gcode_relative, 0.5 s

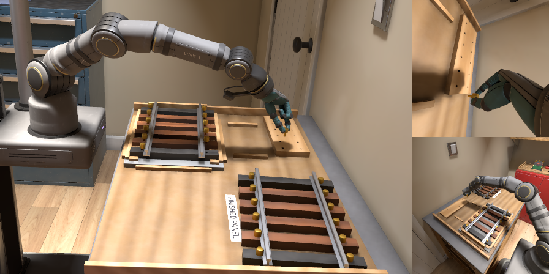R 689 -145 100, 35 -37 -86, 72 70 0, 3, tips 13 29 105, 13 51 105, 6 37 56. Base. Camera 421 -1274 578, 5 91 -41, 100 -3 6

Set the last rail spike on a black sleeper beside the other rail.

G91 G1 X-108.0 Y-31.5 Z0.6 A0.2 B-0.3 C21.0 S0.0
M100 (thumb) 0.1 7.8 -3.2
M100 (index) 0.8 -6.9 -3.1
M100 (middle) 0.1 1.3 -2.3
